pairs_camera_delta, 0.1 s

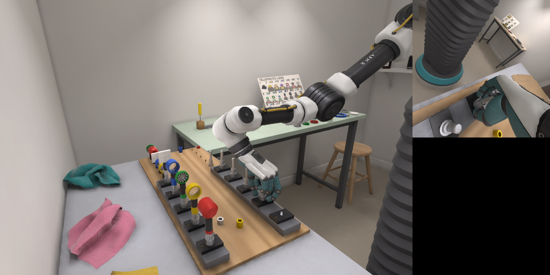R 165 165 697, 4 94 33, 86 14 -49, 27, tips 15 26 124, 24 68 125, 6 68 125, -10 40 66, -21 39 60. Base. Camera 459, -4 -94 -34

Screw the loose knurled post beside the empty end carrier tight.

position x=+0 y=+0 z=-1 rotation rx=+0.0 ry=+1.0 rz=+0.3 grip=-9 thumb thumb_x=+0 thumb_y=+5 thumb_z=+0 index index_x=+0 index_y=-5 index_z=+0 middle middle_x=+0 middle_y=-4 middle_z=+0 ring ring_x=+0 ring_y=+0 ring_z=-1 little little_x=+0 little_y=+0 little_z=+0 | base forward=+0 left=+0 turn_left=+0.0
